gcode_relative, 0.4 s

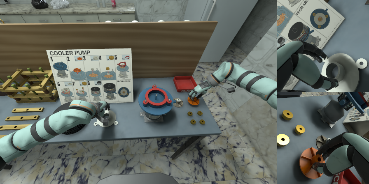R 528 -346 44, 0 0 -100, -10 99 0, 14, tips 13 26 104, 20 52 105, 5 51 105. L 442 150 47, 0 0 -100, -99 17 0, 51, tips 13 -8 105, 20 -71 105, 5 -71 105. Base. Head -2 41. Camera 151 -5 551, 65 -3 -76, -4 -100 1

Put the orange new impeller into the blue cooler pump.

T1 G91 G1 X-14.7 Y54.6 Z91.0 A0.0 B0.0 C0.0 S0.0
T2 G91 G1 X0.0 Y0.0 Z0.0 A0.0 B0.0 C0.0 S50.5
